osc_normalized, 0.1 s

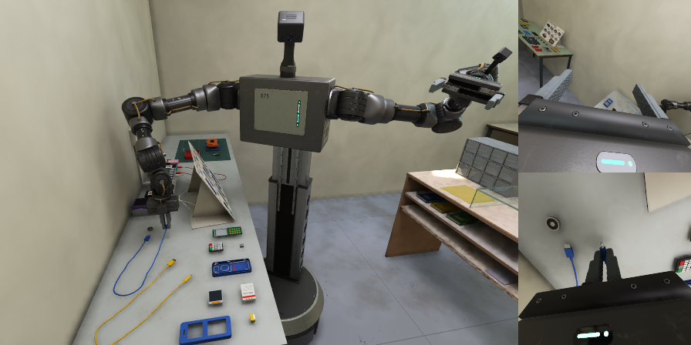R 459 -344 59, 3 3 -100, -53 85 1, 8. L 350 519 612, 91 -41 -11, -38 -90 20, 110. Base. Camera 1130 327 696, -84 -34 -41, -39 92 2

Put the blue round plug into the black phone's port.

[-0.072, 0.006, 0.052, 0.025, -0.004, 0.105, 1.00, 0.000, 0.000, 0.000, 0.000, 0.000, 0.000, -1.00, 0.000, 0.000, 0.000]
